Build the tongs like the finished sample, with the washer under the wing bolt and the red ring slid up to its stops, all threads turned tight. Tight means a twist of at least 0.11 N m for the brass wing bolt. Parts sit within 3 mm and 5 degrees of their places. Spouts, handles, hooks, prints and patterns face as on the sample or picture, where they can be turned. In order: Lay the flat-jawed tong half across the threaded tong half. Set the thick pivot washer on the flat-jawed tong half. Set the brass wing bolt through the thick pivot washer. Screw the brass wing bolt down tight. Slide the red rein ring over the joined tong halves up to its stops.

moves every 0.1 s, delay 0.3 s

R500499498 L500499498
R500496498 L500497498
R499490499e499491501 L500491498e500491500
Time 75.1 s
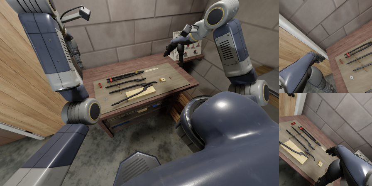C551 R549572364500600500449500586096t515488623i521606624m504606625r487607622l472604602e607572305 L434562346500600500551500414096t515512623i521394624m504394625r487393622l472396602e456576286

R499482499e499483501 L499482498e500483500
R499476498e499478501 L499476498e500477500
R500473497e499476502 L499473498e500474501
R500476498e499478502 L500475498e500476501
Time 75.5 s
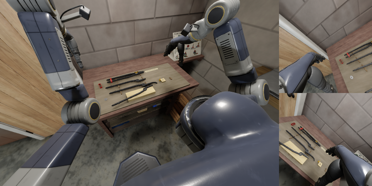C551 R549572365500600500449500586096t515488623i521606624m504606625r487607622l472604602e607573305 L435561346500600500551500414096t515512623i521394624m504394625r487393622l472396602e456577286

R500481499e499482501 L500481499e500481500
R499481499e500481500 L500482499e500482500
R499482498e500482500 L499482498e500483500
R500483498e500485500 L499483498e500484500
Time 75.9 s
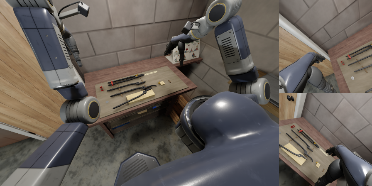C551 R549570365500600500449500586096t515488623i521606624m504606625r487607622l472604602e607571306 L435559346500600500551500414096t515512623i521394624m504394625r487393622l472396602e456575286

R500487498e500488499 L500488498e500488499
Re500493499 L500495498e500493499
hold
hold
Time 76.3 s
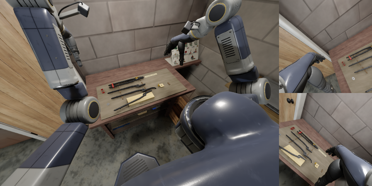C551 R549570365500600500449500586096t515488623i521606624m504606625r487607622l472604602e607571305 L434559346500600500551500414096t515512623i521394624m504394625r487393622l472396602e456575286

hold
hold
B501498499
B504490492
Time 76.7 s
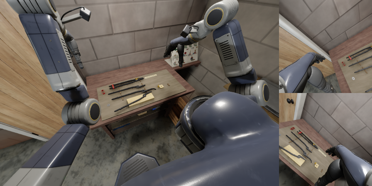C551 R549572364500600499449500586096t515488623i521606624m504606625r487607622l472604602e607572305 L435562346500600500551500414096t515512623i521394624m504394625r487393622l472396602e456577286

B508477483
B513464474
B515456468
B516455467
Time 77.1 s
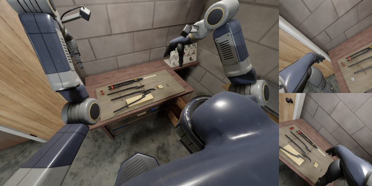C550 R550571365500600500449500586096t515488623i521606624m504606625r487607622l472604602e608572306 L435562346501600500551500414096t515512623i521394624m504394625r487393622l472396602e456577286

B514461472
B510472479
B504487489
hold
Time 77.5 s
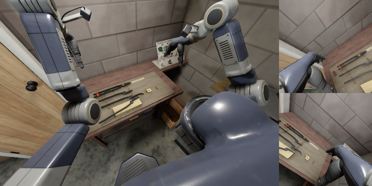C551 R549573364499600499449501586096t515488623i521606624m504606625r487607622l472604602e604572302 L435562346500600499551499414096t515512623i521394624m504394625r487393622l472396602e453576282

hold
hold
hold
hold
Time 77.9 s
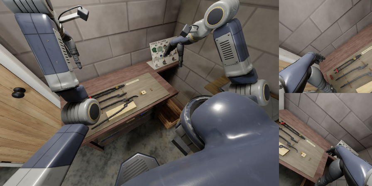C551 R548572363500600500449500586096t515488623i521606624m504606625r487607622l472604602e607571304 L433561345500600500551500414096t515512623i521394624m504394625r487393622l472396602e455577286

hold
hold
hold
hold
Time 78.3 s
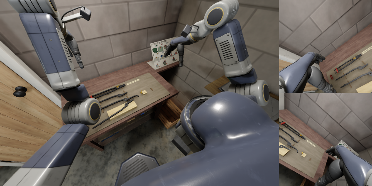C551 R550572365500600499449500586096t515488623i521606624m504606625r487607622l472604602e607572304 L435562346500600499551500414096t515512623i521394624m504394625r487393622l472396602e456576285

hold
hold
Li501500500r500513502l500503502
Li502500500m501500500r500540494l502524507
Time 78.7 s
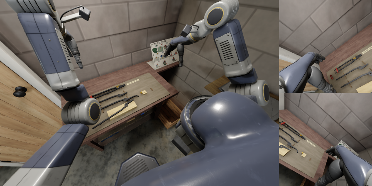C551 R549572364500600500449500586096t515488623i521606624m504606625r487607622l472604602e608572305 L434562346500600500551500414096t515512623i521394624m504394625r487393622l472396602e456576286

Li502500500m502500500r502560468l506556494
Lr503549450l507559465
Lr503522455l504535454
Ll501507469
